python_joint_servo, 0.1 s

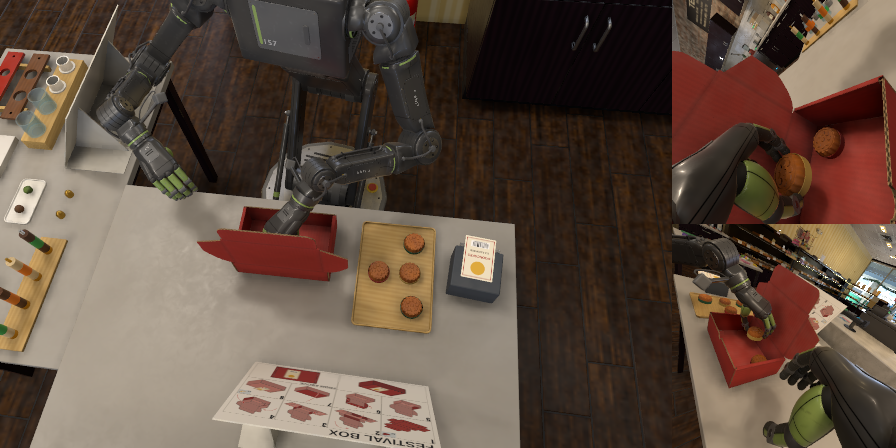R joints 16 40 -7 113 79 -76 -20, 428 -183 955, -3 32 -95, 63 74 23, 57, tips 15 11 124, 21 83 125, 4 83 125, -12 83 121, -27 85 109. L joints 24 28 -41 111 18 -62 6, 499 89 870, 31 7 -95, -75 63 -20, 50, tips 15 -16 125, 23 -81 125, 6 -80 125, -10 -42 56, -22 -42 51. Torso joints 459. Base. Camera 917 401 2011, -41 -16 -90, -29 96 -4
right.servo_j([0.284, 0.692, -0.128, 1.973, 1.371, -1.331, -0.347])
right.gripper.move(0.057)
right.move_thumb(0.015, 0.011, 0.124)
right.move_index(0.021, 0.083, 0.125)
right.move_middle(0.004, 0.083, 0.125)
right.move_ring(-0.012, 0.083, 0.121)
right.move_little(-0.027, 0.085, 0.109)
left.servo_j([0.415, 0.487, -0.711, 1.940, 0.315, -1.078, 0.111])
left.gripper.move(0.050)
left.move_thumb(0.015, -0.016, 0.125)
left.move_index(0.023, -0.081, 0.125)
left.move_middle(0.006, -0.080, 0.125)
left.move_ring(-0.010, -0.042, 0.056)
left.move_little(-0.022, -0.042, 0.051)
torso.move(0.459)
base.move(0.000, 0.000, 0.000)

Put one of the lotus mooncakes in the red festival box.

right.move_ring(-0.012, 0.082, 0.122)
left.servo_j([0.365, 0.470, -0.727, 1.858, 0.264, -0.973, 0.106])
left.gripper.move(0.035)
left.move_thumb(0.016, -0.030, 0.122)
left.move_index(0.023, -0.074, 0.125)
left.move_middle(0.006, -0.072, 0.124)
left.move_ring(-0.011, -0.042, 0.057)
left.move_little(-0.021, -0.042, 0.051)
